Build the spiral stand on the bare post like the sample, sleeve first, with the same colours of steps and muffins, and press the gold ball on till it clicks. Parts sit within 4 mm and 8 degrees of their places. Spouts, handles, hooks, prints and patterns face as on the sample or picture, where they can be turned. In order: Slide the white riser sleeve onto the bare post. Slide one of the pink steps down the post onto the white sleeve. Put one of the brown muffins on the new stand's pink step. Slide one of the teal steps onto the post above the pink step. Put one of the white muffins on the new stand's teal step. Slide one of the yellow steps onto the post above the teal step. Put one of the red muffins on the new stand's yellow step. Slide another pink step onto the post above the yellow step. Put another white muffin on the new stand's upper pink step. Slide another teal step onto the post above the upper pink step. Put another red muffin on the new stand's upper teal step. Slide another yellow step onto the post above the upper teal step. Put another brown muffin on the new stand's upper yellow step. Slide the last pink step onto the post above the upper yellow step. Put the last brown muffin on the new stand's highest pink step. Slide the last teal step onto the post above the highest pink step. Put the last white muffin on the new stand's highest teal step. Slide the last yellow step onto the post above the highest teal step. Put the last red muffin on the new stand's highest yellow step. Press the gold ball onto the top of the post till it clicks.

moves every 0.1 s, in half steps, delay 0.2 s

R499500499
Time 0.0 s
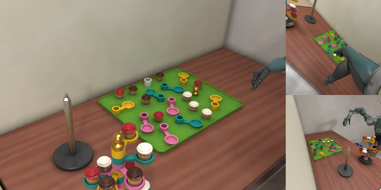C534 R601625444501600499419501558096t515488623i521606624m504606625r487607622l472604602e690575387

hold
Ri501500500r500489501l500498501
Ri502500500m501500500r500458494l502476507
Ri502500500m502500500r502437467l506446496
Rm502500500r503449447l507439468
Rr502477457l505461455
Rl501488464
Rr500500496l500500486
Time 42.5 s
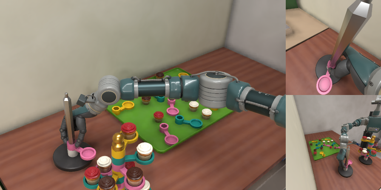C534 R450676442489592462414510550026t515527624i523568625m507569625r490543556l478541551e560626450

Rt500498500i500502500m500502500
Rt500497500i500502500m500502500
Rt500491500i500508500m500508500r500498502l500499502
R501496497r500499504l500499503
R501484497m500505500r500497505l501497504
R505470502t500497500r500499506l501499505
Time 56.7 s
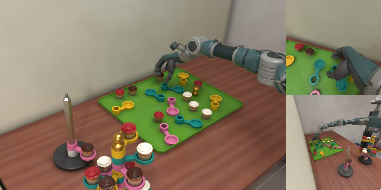C534 R529675548468593482451500587051t515514624i524580625m506580625r490540566l479539560e613620475

R507514502499512503500
R503508497501506502500
R502502495500502500500
R502498495
hold
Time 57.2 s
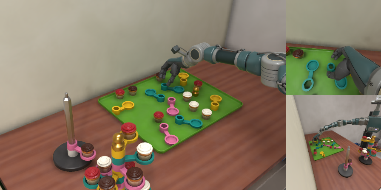C534 R532681552462592487467500594051t515514624i524580625m506580625r490540566l479539560e615621475

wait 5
R502496495
hold
hold
hold
R502512495t500503500i500497500m500497500
R502524495t500505500i500495500m500495500
R502532495t500505500i500495500
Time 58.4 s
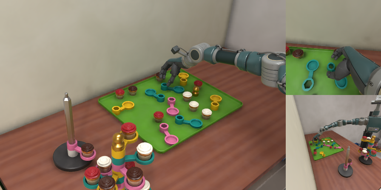C534 R532681552462592487467500594051t515514624i524580625m506580625r490540566l479539560e615621475

R503528497t500502500i500499500m500499500
R502518495t500506499i500497499m500498499r500500498l500500499
Rt500501500i500499500m500499500r500500499l500499500
Rt500504500i500497500m500497500r500500499l500500499
Rt500499501i500500501m500499501r500500501l500500501
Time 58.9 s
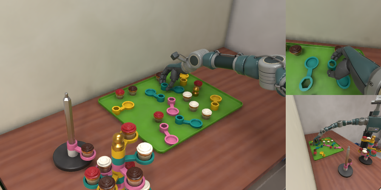C534 R532688552462592486467500594039t515521624i524574625m506575625r490540565l479540559e613623474

Rt500499500
Ri500501500
Rt500504500i500496500m500497500
R503498497t500508500i500494500m500491500
R501500497500502500500m500494500
Rt500505500i500494500m500494500
Rt500503499i500497499m500498499
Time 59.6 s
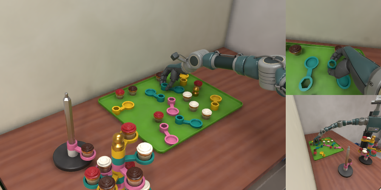C534 R533688552462592487467500594029t515525625i524569626m506569626r490540566l479539560e613623474

Rt501511497i499495498m500494497r500500498l500500498
Rt501519494i499492497m500491496r500500497
R502498495t502522494i499491498m500490497l501500497
R502496495t501520494r500500497
R502484495m499490497r500500497l501501497
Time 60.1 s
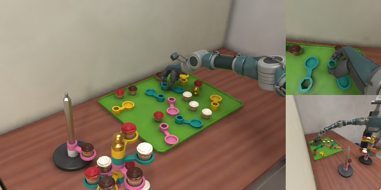C534 R532688552462592487468501595026t515526624i524567625m506567625r490540564l479539558e612624474

R496470491501496502500i498490497m499490496
R479454478501486502500r500500497l500500498
R457444461500476500500l500500498
R440432446500470500500r500500497l500500498
R433428438500468500500
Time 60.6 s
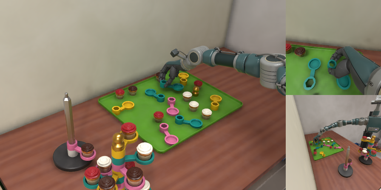C534 R528680549463592484460500592025t515526624i523567625m506567625r491540560l479540554e613622475

R431428433500468500500r499501498l500501498
R431430428500468500500e465484499
R432432425500472500500e466486496
R434434423501476502500r500501499l500501499e467488498
R434442418500478500500
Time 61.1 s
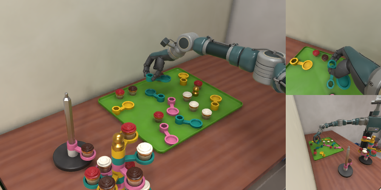C534 R513665534469592475438500579025t515526624i523567625m506567625r490541557l478541552e609619474

R433444417500480500500
R434444412500482500500r500502499
R435446411498484501500
R439448410498486501500
R438450408500488500500
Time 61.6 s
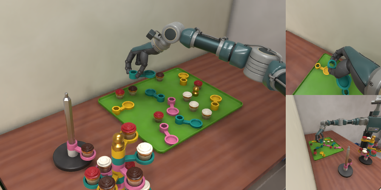C534 R495650513474592470425500566025t515526624i523567625m506567625r490543556l478542551e601616473

R440450407501490502500
R440448407501490502500
R442450407500492500500
R441448405500492500500
R443450404500494500500e447472475
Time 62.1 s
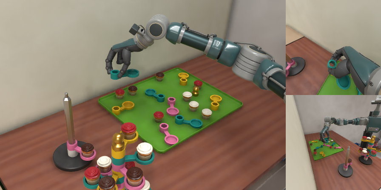C534 R478637488477592468419500558025t515526624i523567625m506567625r490543556l478542551e588613470

R446448405500494500500e447468474
R447448407500494500500e445472468
R446452405500494500500e441478463
R445458403e439476459
R444462401501496502500
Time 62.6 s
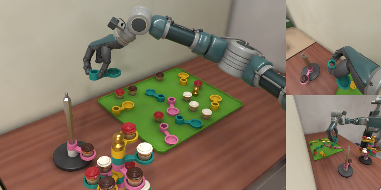C534 R465625467478592467416500554025t515526624i523567625m506567625r490543556l478542551e577607464

R447476409501494502500
R454490421
R468504446500496500500
R481514467
R492514486
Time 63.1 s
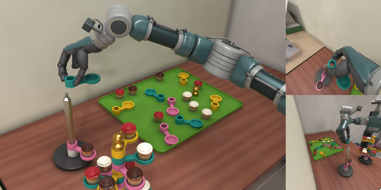C534 R452619445479592466414499551025t515526624i523567625m506567625r490543556l478542551e563602454

R499506492
hold
hold
hold
hold
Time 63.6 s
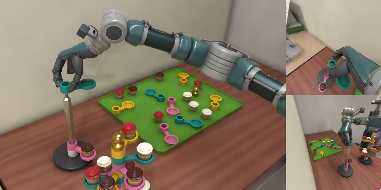C534 R450622442480592466413499550025t515526624i523567625m506567625r490543556l478542551e561603452

hold
R504498499
R504500499
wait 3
R501510497502498499500
R501524497
R501534497502498499500
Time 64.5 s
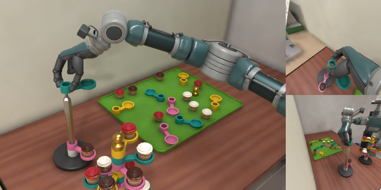C534 R450622443480592466413499550025t515526624i523567625m506567625r490543556l478542551e561604452

R501538497502500499500
R501538497
R503542497e504514505
R503550497t501520494i500491498
R503562497
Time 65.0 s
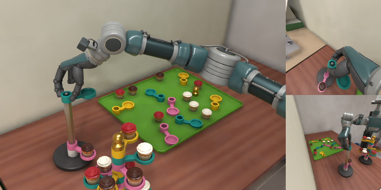C534 R449631443481592467413500549025t515526624i523567625m506567625r490543556l478542551e561607453

R503584497
R501600497
R501606497
R503600497
R503584497e499534496
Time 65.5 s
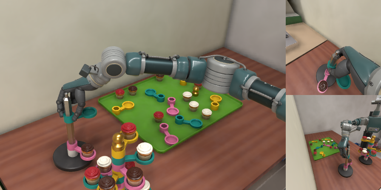C534 R449655442481592467413500549025t515527624i524567625m506567625r490543556l478542551e564618455

R503568497e496524495
R503548497
R504532499
R501516497
R501506497
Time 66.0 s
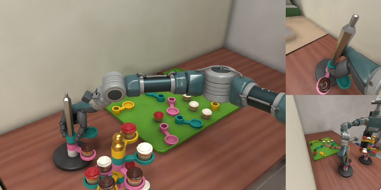C534 R450670442481592466413500549025t515527624i524567625m506567625r490543556l478542551e564624454

hold
hold
R503500497t501510498i499495499m500495498
Rt500499500i500499500m500499500
Ri500501500m500501500
R501500497t500499500i500502500m500502500
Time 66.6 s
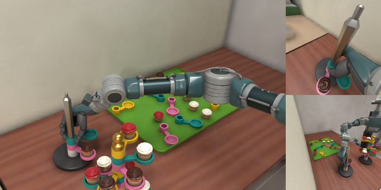C534 R450672442481592467413500549026t515526624i524567626m506568625r490543556l478542551e564625454

Rt500499500i500502500m500502500
Rt500498500i500503500m500503500
Rt500491500i500508500m500508500r500498504l501498502
R503496497t500491500i500508500m500508500l501498503
R503484497r500498507l501498506
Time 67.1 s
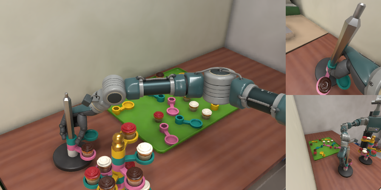C534 R449672442481592467413500549032t515524624i524570626m506570626r490543556l478542551e564625454

R504470500
R512462515502512499500i499501500l500499503
R525466531502524499500r500500502l500500502
R536470544503534497500r500500502l500500502
R540474549503538497500r500500502
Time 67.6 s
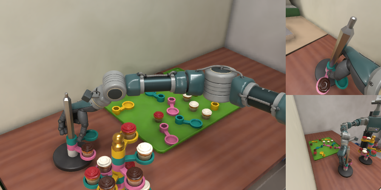C534 R450668443480592467414500551048t514515624i524578626m506578626r490541563l479539557e565623455

R542476548503540497500
R547480548503538497500r500500501l500500501
R552484551503538497500e530486521
R554488552503540497500e529488519
R554490552503540497500e525490516
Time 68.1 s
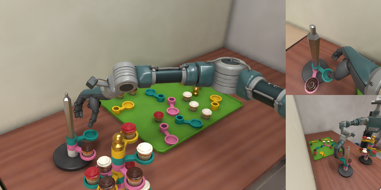C534 R460662456473594477435500576049t514515624i523578626m506578626r490541565l479539559e572619461

R554494552502540495500e525490514
R557496553502538495500e522494513
R561498551500538496500e522498513
R564500554500540496500
R565504556500540496500
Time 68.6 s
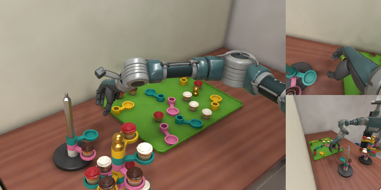C534 R473660471470595490465499594049t514515624i523578626m506578626r490541566l478539560e580616466

R565504556500540496500
R567504556500538496500
R569506557500538496500
R572506558500540494500
R574506559500540494500
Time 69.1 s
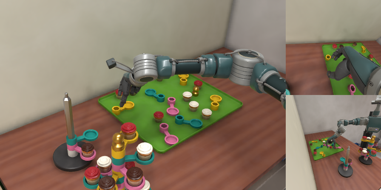C534 R489661486471596500499500600049t514515624i523578626m506578626r490541566l478539560e587616469

R576506558500540496500e530494510
R580506561499540496500
R582506561499540496500
R586508561498538494500
R588508560499538496500
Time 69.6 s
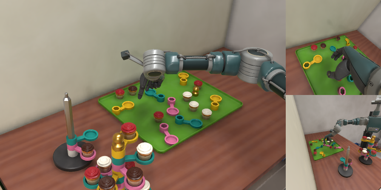C534 R508663502476597509534500594049t514515624i523578626m506578626r490541566l478539560e595616472

R586508557499540496500
R587512552499540496500
R585516548499540496500
R584520545497538497500
R579524538497538497500
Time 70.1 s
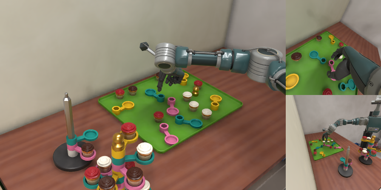C534 R530666518484598514564500577049t514515624i523578626m506578626r490541566l478539560e604616474

R572526532497538497500
R564526527497536497500
R553524520497530499500
R537522511499520498500
R523518504499512498500
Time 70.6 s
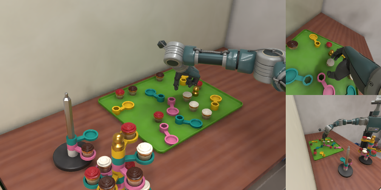C534 R550672528491598515586500551049t514515624i523578626m506578626r490541566l478539560e608617474

R511512500500506500500
R504504499500502500500
hold
hold
hold
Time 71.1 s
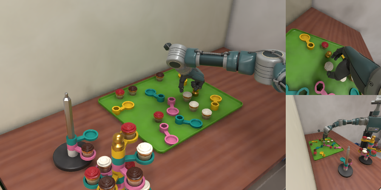C534 R555677530493599515591500542049t514515624i523578626m506578626r490541566l478539560e609619474

R501508497
R499520498e493498498
R499532498503502501500
R500534500
R504530499500500500500
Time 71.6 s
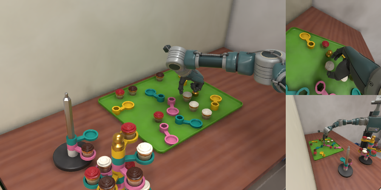C534 R555680530493599516591499542049t514515624i523578626m506578626r490541566l478539560e608619474

R503520497
R503510497
hold
R501498497
hold
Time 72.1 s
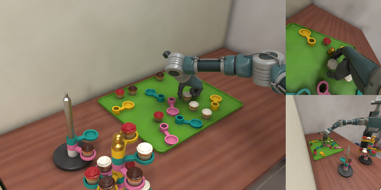C534 R555686531493598516591500541049t514515624i523578626m506578626r490541566l478539560e607620474

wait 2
R501500497t501503500i500497500m500497500
Rt501509500i500494500m500494500
Rt500510500
Rt500504500i500494500m500494500
Ri500494500m500495500
Rt500503499i500497499m500498499l501500499
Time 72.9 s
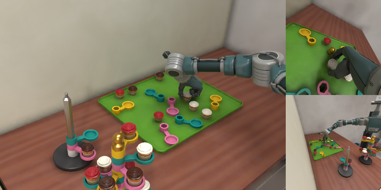C534 R555686531493598516591500541036t515522624i523573626m506573626r490541566l478539560e607620474

Rt501508498m500498498r500500497l501500497
hold
R503496497t501508499i500497500m500497500r500500497
R503490497i500495500m500496500r500500497l500500498
R499478498l500500498
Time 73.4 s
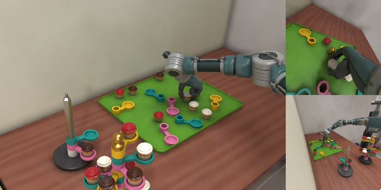C534 R555686530493598516591500541033t515524624i524572625m506572625r490541563l479539557e607620474

R492468497500496500500m500496499r500500497l500500498
R467454487500484500500r500500497l500501498
R442444478500472500500
R420444465500466500500
R413452452500462500500i499497499r499501499l500501499
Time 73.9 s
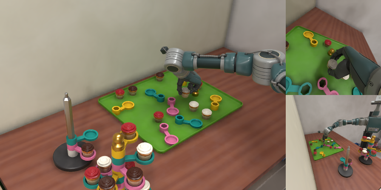C534 R550678529492599515588500548032t515524624i524570626m506571625r490540559l479540554e607619474

R410464440500462500500
R414470433503462501500
R415476426501462502500r500501499l500500499
R418480422500462500500
R419484420500462500500e463494489
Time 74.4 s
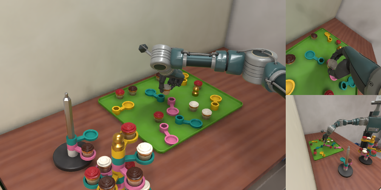C534 R528668516488598513568499574031t515524624i523570625m506570625r490541558l478541553e599617473

R421484419500464500500
R423482418500464500500
R424484416500466500500
R424484416501466502500
R422486416501468502500
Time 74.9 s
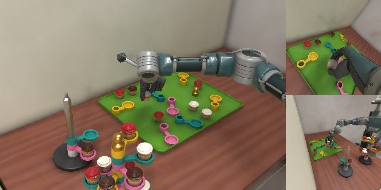C534 R507664496485599508540499591031t515524624i523570625m506570625r490542557l478541552e589616470

R422486416500470500500e442494471
R422486415498470501500e443490469
R422486416498472501500
R424488416501474502500
R422494416501474502500
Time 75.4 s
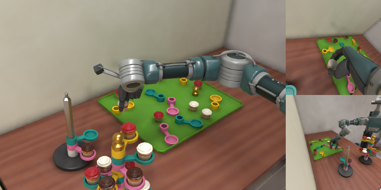C534 R485661472483599502512500599031t515524624i523570625m506570625r490542557l478541552e572615461

R425498418500476500500
R433506427500478500500
R444512438501482502500e455504457
R463518459501488502500e469502469
R480520476
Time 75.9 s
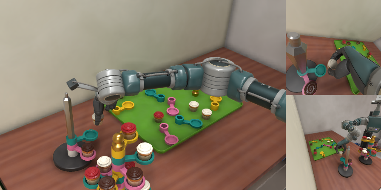C534 R468661455483599499493500600031t515524624i523570625m506570625r490542557l478541552e560616452

R492514490500498500500
R498504494
hold
hold
hold
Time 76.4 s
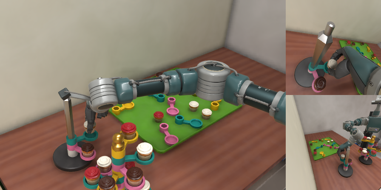C534 R463665450483599499489500599031t515524624i523570625m506570625r490542557l478541552e556616447

R503506497
R502516495499500498500
R502522495
R501520497
R502512499
hold
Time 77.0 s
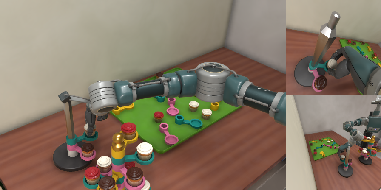C534 R463668450484599498489500599031t515524624i523570625m506570625r490542557l478541552e556618447

hold
Rt500505499
Rt500502500i500499500m500499500
Rt500499500i500501500m500501500
Rt500499500i500502500m500502500
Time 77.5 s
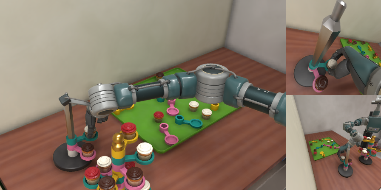C534 R463669450484599498489500599031t515524624i523570625m506570625r490542557l478541552e556619447

Rt500498500i500502500m500502500
Rt500498500i500503500m500503500
Rt500494500i500505500m500506500r500500501l500500501
Rt500492500i500507500m500508500r500500502
Rm500506500r500498506l501498505
hold
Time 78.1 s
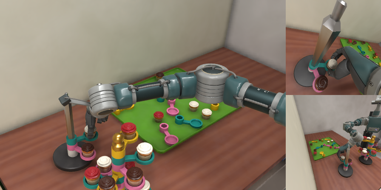C534 R463670450484599498489500599042t515519624i523576625m506576626r490542558l478541552e556619447

Rr500500504l500500503
Rr500500502l500500503
R503496497r500500502
R503486497r500500502
R502474499r500500502
R502462499
